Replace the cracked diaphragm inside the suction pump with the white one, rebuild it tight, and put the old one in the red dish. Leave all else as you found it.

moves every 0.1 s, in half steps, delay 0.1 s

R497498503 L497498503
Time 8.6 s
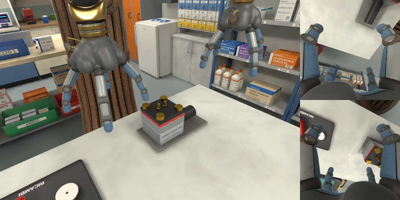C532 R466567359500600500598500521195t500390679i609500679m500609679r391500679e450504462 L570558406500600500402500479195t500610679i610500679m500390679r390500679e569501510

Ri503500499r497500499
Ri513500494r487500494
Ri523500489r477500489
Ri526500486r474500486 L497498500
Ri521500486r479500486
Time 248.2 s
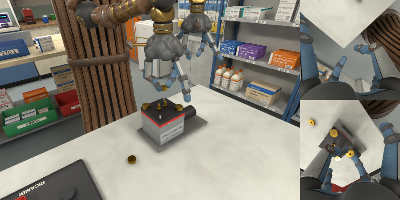C532 R508575394499600500581500559020t500480678i616500677m501520678r384500677e432521463 L548569460500600500419500441039t500530679i644500660m500471679r354500658e537498563

hold
hold
hold
R499510501
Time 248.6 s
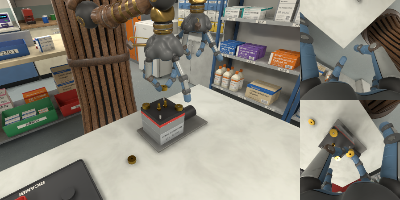C532 R508575394500600500581500559020t500480678i616500677m501520678r384500677e432521463 L548569460500600500419500441039t500530679i644500660m500471679r354500658e537498564

R500522500
R497536500
R497542500
R497534500
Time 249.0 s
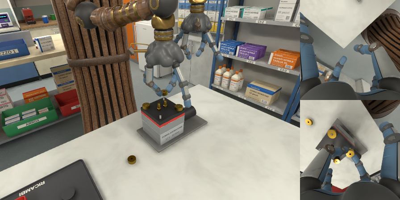C532 R509582394500600500581500559020t500480678i616500677m501520678r384500677e431522462 L548569460500600500419500441039t500530679i644500660m500471679r354500658e537498564

R497520503
R497508503
hold
hold
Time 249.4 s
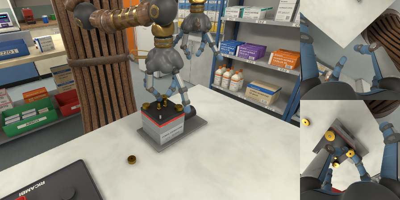C532 R509585394500600500581500559020t500480678i616500677m501520678r384500677e430522462 L548569460500600500419500441039t500530679i644500660m500471679r354500658e537498564

R499502501t500507496m500491495
Rt500502499m500497499
Rt500499500m500501500
R497500503t500499500m500501500
R497498503t500498500m500502500
R493496504t500498500m500503500
R473492514t500498500i502500499r498500499
R458490517i509500496m499502500r491500496
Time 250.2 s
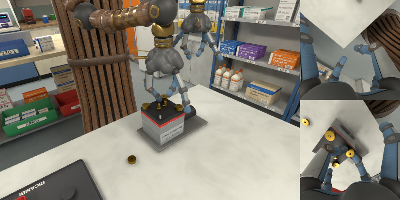C532 R508585395500600500581500559026t500477679i616500677m502523678r384500677e428524463 L548569460500600500419500441039t500530679i644500660m500471679r354500658e537498564

R487494477t500499500i514500493r486500493e510492493
R527498437i513500493r486500492
R554498461i511500493m496499500r489500493
R552500509m489492498
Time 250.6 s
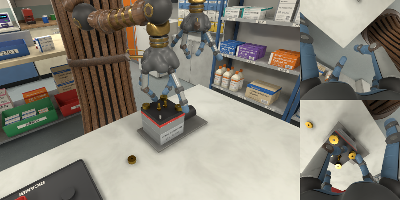C532 R508583389500600500581500559036t500476679i629500670m507531681r370500670e434519459 L548569461500600500419500441039t500530679i644500660m500471679r354500658e537498564

R517498563i507500496m496496499r494500496
R470496582i509500494m498499500r492500494e453536552
R440500550i507500495r492500494e448536535
R444500495t500509496e470520503
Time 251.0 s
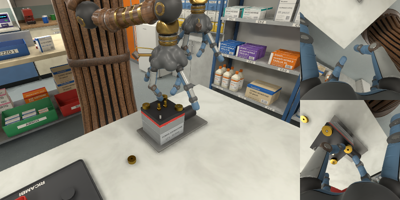C532 R509584400500600500581501559035t500470681i640500663m500525679r362500664e426525466 L548569459500600500419500441039t500530679i644500660m500471679r354500658e537498563

R483500437t500503499i503500497r496500497e521486467
R530502418t500501500i503500497r497500497e560458450
R556498457t500499501i503500497r497500498e559456467
R549502512e533474497
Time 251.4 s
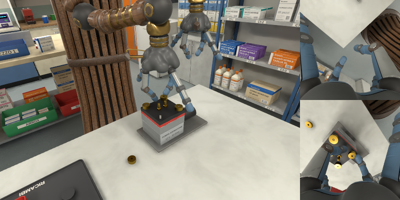C532 R507583391500600501580499559036t500476679i643500660m508531681r357500660e431521461 L548569461500600500419500441039t500530679i644500660m500471679r354500658e537498564

R511498566e487510536
R465496586i501500499
R438498551
R447498492t500509496
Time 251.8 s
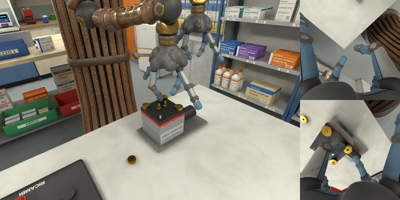C532 R510584398499600500581501559039t500467682i645500658m500525679r355500658e430522465 L548569459500600500419500441039t500530679i644500660m500471679r354500658e537498563

R483500434r499500499
R528502418t500501500e563458453
R554500458e561456471
R550502513e534474499
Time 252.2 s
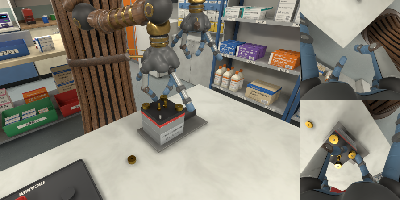C532 R507583391500600501580499560036t500476678i645500658m508531681r354500658e431521461 L548569461500600500419500441039t500530679i644500660m500471679r354500658e537498564

R513498567e487510536
R465496586e448538553
R437500550e445540532
R445500493t500509496e467522500
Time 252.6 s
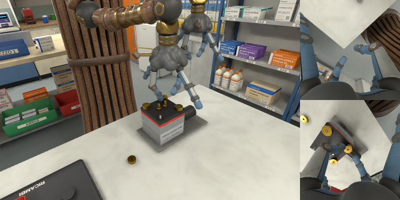C532 R509584400500600500581501559035t500470681i645500658m500525679r354500657e427524467 L548569460500600500419500441039t500530679i644500660m500471679r354500658e537498564

R483502437e521486467
R529502419t500500499e560458450
R554500458t500499500e559458467
R549502512m495494498e533476497
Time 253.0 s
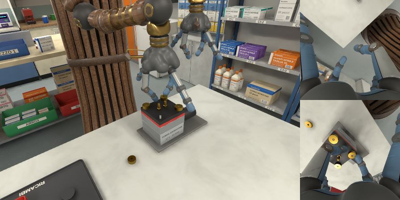C532 R507583391500600501580499559035t500476678i645500658m507531681r354500657e431521461 L548569461500600500419500441039t500530679i644500660m500471679r354500658e537498564

R513498567m498498499e487510536
R465494586e448538553
R437498550m499500500e445540532
R445504493t500509497e467522500
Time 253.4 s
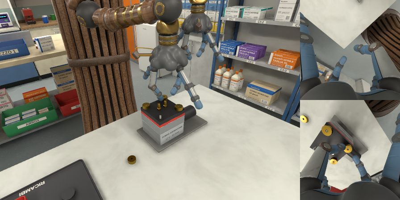C532 R510583398499600499581501559038t500467681i645500658m500525679r354500657e430522465 L548569459500600500419500441039t500530679i644500660m500471679r354500658e537498563

R481504436t500503500e520486465
R528502418t500501500e559458452
R554498458t500499500
R550502513t500499500m492493498
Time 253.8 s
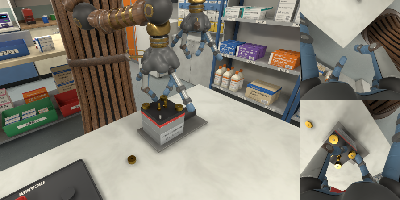C532 R507583391500600501580499559036t500476679i646500658m508531681r354500657e431521461 L548569461500600500419500441039t500530679i644500660m500471679r354500658e537498564

R513498567m498497499
R465494586
R437498550e445538534
R444502492t500509497e472518504
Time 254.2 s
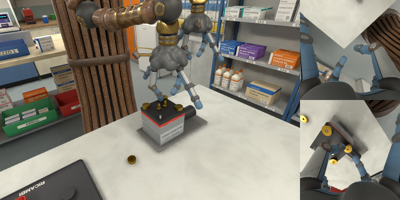C532 R510583398499600499581501559038t500467681i646500658m500525679r354500657e430522465 L548569460500600500419500441039t500530679i644500660m500471679r354500658e537498563

R483502437t500503499e521484470
R529502419t500501500
R554500458
R549504512t500499500m495495498
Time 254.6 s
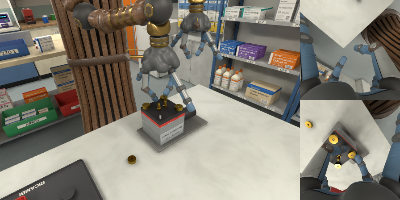C532 R509583389500600501581500559033t500475679i646500658m503528680r354500657e434519459 L548569461500600500419500441039t500530679i644500660m500471679r354500658e537498564

R513498567m498498499
R465494586m499500500e451538556
R437498550m499500500e446538536
R444502495t500509497e469520502
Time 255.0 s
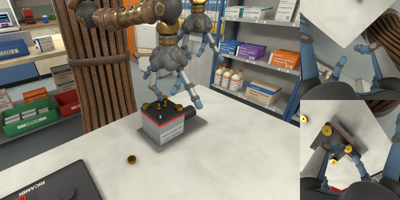C532 R510583398499600499581501559038t500467681i646500658m500525679r354500657e430522465 L548569460500600500419500441039t500530679i644500660m500471679r354500658e537498563

R481502436t500503499e518486467
R528502418t500501500e560458450
R554500458t500499500
R550504513m495495499
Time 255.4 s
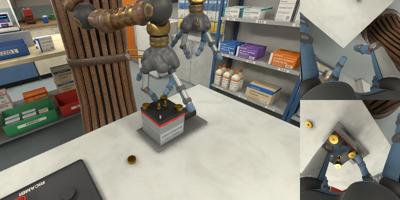C532 R507583391500600501580499559034t500475679i646500658m507529680r354500657e432521461 L548569461500600500419500441039t500530679i644500660m500471679r354500658e537498564

R513498567m498498499
R465494586m499500500
R436500548m499500500e445538534
R440508490t500504499
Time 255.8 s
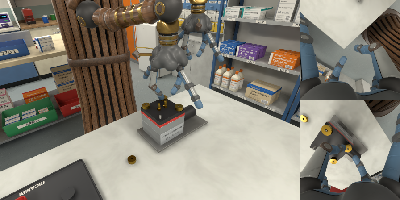C532 R509583400500600499581501559032t500473679i646500658m500525679r354500657e427524467 L548569460500600500419500441039t500530679i644500660m500471679r354500658e537498564

R481502436t500501500
R528500418
R550500457
R542506507m495497499
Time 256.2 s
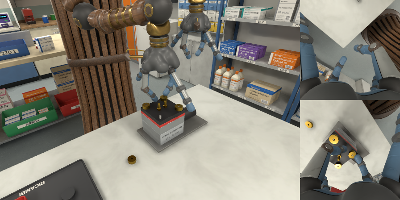C532 R508583389500600501581500559033t500475679i646500658m505527679r354500657e434519459 L548569461500600500419500441039t500530679i644500660m500471679r354500658e537498564

R514498542m497499500e502502526
R480494543m499500500
R469496523
R479500503
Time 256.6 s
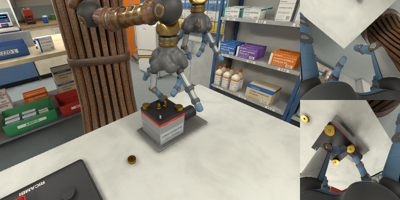C532 R511584394500600500581500559032t500474679i646500658m500525679r354500657e432521463 L548569460500600500419500441039t500530679i644500660m500471679r354500658e537498564

R490502495
hold
hold
hold
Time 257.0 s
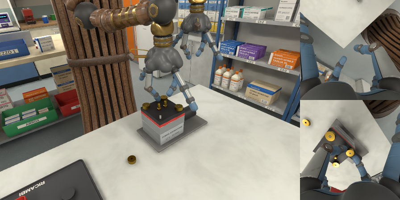C532 R508584394500600500581500559031t500474679i646500658m500525679r354500657e431522463 L548569460500600500419500441039t500530679i644500660m500471679r354500658e537498563

hold
hold
R496498504
R496498504
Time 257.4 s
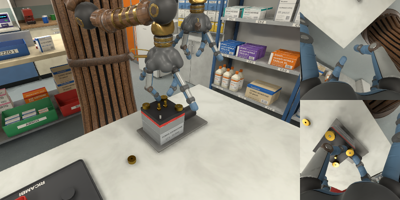C532 R508584394500600500581500559031t500474679i646500658m500525679r354500657e431522463 L548569460500600500419500441039t500530679i644500660m500471679r354500658e537498564

hold
hold
R474498513
R458498517
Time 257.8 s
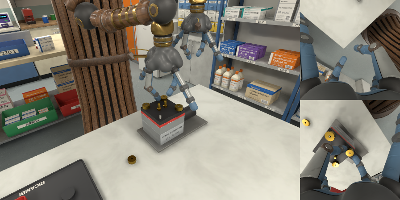C532 R508584395500600500581500559031t500475679i646500658m500525679r354500657e430522464 L548569460500600500419500441039t500530679i644500660m500471679r354500658e537498564

R484500477
R527500437
R554498461e562454470
R551502511m491494499e540472502
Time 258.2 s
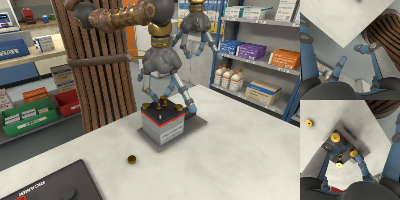C532 R509584389500600501581500559033t500475679i646500658m502528679r354500657e434519460 L548569461500600500419500441039t500530679i644500660m500471679r354500658e537498564

R516500564m497497499e491508538
R468496584m499499500
R443500550
R445506493t500503499
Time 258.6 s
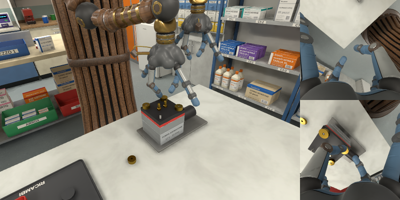C532 R507584401500600499581501559031t500474679i646500658m500525679r354500657e427524467 L548569460500600500419500441039t500530679i644500660m500471679r354500658e537498564

R487502439t500501500
R532502419e563456453
R550498454e559456470
R538500509
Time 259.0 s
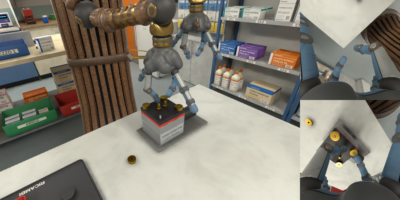C532 R510584389500600501581500559031t500475679i646500658m500526679r354500657e434519460 L548569460500600500419500441039t500530679i644500660m500471679r354500658e537498564

R502498561
R461496585
R444498549
R453506497
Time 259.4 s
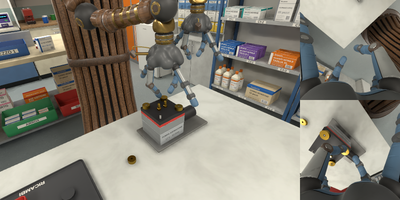C532 R506583401500600499581501559031t500475679i646500658m499525679r354500657e426525467 L548569460500600500419500441039t500530679i644500660m500471679r354500658e537498564

R493502442e529480473
R533500421e566456456
R547498457e556460470
R535504503m495499500
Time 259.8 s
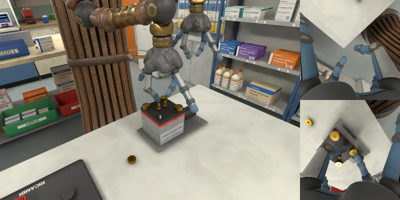C532 R510584389500600501581500559031t500475679i646500658m501526679r354500657e434519460 L548569460500600500419500441039t500530679i644500660m500471679r354500658e537498564

R507500537m499500500
R477500543
R469502523
R479504503
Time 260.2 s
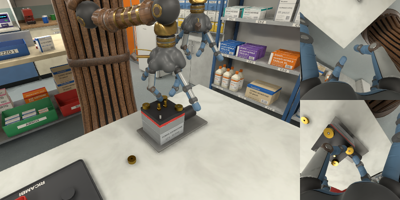C532 R509584395500600500581500559032t500474679i646500658m500525679r354500657e430522464 L548569460500600500419500441039t500530679i644500660m500471679r354500658e537498564

hold
hold
hold
hold
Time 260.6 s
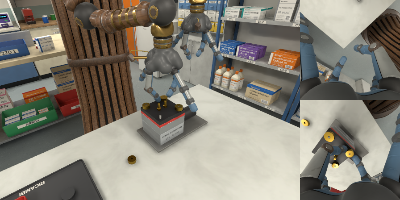C532 R508585395500600500581500559031t500475679i646500658m500525679r354500657e430522464 L548569460500600500419500441039t500530679i644500660m500471679r354500658e537498563

R477494516
R462490521
R490492480
R530496438e557460461
